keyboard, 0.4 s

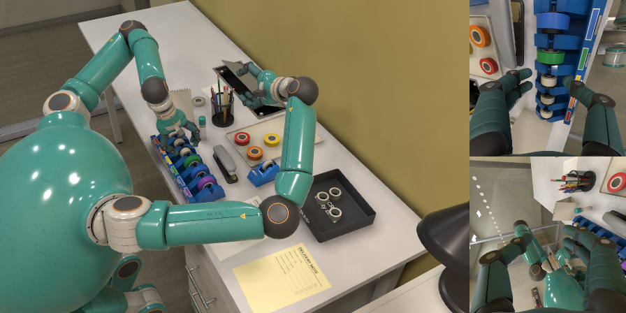R 24 672 1022, -57 39 72, 23 92 -32, 48, tips 0 -33 145, 12 32 146, -12 32 146. L -157 889 1015, 25 96 13, -85 28 -45, 48, tips 0 33 146, 12 -32 147, -12 -32 146. Base. Camera 985, 0 68 74, 100 0 0

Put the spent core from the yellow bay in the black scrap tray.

L> a13 f7 w18 i1 l2 x3
